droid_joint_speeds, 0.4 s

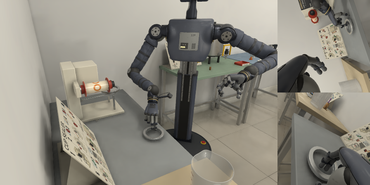R joints 17 30 -47 98 -4 -48 49, 542 -129 21, 25 5 -97, 95 17 26, 32, tips 15 24 124, 24 70 126, 6 71 125, -10 40 66, -21 39 60. L joints -10 66 -13 126 70 -8 -84, 498 240 246, 94 -3 -35, -2 99 -12, 58, tips 15 -10 124, 24 -83 125, 7 -83 125, -10 -40 66, -21 -39 59. Torso joints 745. Base. Camera 1432 78 634, -87 -29 -40, -30 95 -2

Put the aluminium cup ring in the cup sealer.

[0.00, 0.00, 0.00, 0.00, 0.00, 0.00, 0.00, 0.81, 0.001, 0.017, 0.001, 0.001, -0.021, 0.001, 0.000, -0.018, 0.000, 0.000, 0.000, 0.000, 0.000, 0.000, 0.000, -0.01, 0.00, 0.01, 0.00, 0.00, 0.00, 0.00, 0.39, 0.000, 0.000, 0.000, 0.000, 0.000, 0.000, 0.000, 0.000, 0.000, 0.000, 0.000, 0.000, 0.000, 0.000, 0.000, 0.000, 0.000, 0.000, 0.000]
